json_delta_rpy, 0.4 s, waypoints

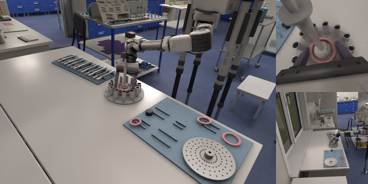R 770 -100 47, 59 40 -70, 57 -82 2, 78. Base. Camera 1337 493 529, -64 -56 -53, -69 72 7

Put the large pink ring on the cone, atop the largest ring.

{"arm": {"position": {"x": -0.3, "y": -0.2, "z": -13.1}, "rotation": {"roll": -0.1, "pitch": 0.0, "yaw": 0.0}, "grip": 0.68}, "base": {"forward": 0.0, "left": -0.1, "turn_left": 0.0}}
